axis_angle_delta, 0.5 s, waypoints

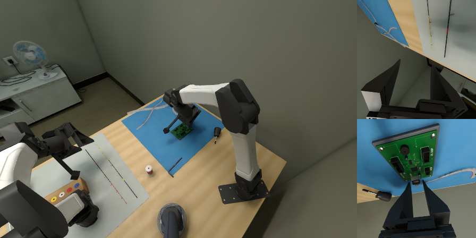R 415 -132 30, 33 -43 -84, 81 58 2, 29. L 297 328 109, 73 -31 -61, -9 84 -53, 75. Camera -82 -11 642, 66 -9 -75, -14 -99 0

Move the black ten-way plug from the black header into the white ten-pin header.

right position: 0.0 0.0 1.5; rotation: 0.32 -0.95 -0.04 0.9; gripper: 7.5
left position: 0.0 0.0 0.0; rotation: -0.87 -0.02 0.49 0.1
